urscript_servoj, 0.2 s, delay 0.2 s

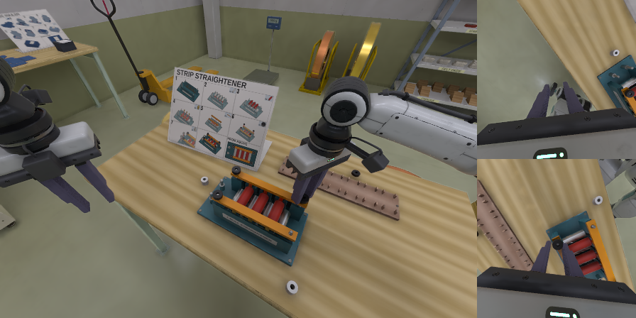R joints 79 35 -76 107 84 -100 39, 426 -131 117, -1 0 -100, -52 85 1, 30. L joints 109 79 -96 129 100 -98 -93, 329 329 177, 0 0 -100, 61 -80 0, 35. Torso joints 346. Base. Camera 150 8 517, 70 7 -71, 10 -100 0
servoj([1.3832, 0.6142, -1.3269, 1.8712, 1.4710, -1.7436, 0.6813]) # right
rq_move(195) # right
servoj([1.8997, 1.3863, -1.6789, 2.2455, 1.7534, -1.7024, -1.6233]) # left
rq_move(185) # left
set_torso([0.346])
set_base([0.000, 0.000, 0.0000])

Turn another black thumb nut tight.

servoj([1.3880, 0.5747, -1.3322, 1.8462, 1.4617, -1.7483, 0.6858]) # right
rq_move(196) # right
set_base([0.000, 0.000, -0.0002])
